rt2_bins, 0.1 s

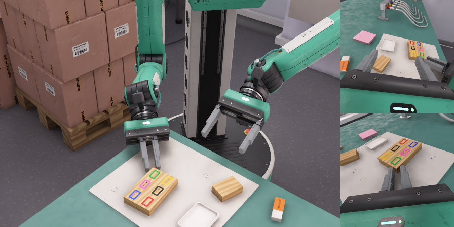R 643 -299 18, 93 5 -36, 5 -100 0, 15. L 672 -134 107, 69 -64 -34, -68 -74 0, 88. Camera 1404 -353 751, -79 10 -60, 13 99 0

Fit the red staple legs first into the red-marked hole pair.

0 128 128 128 128 128 128 232 128 128 128 128 128 128 52
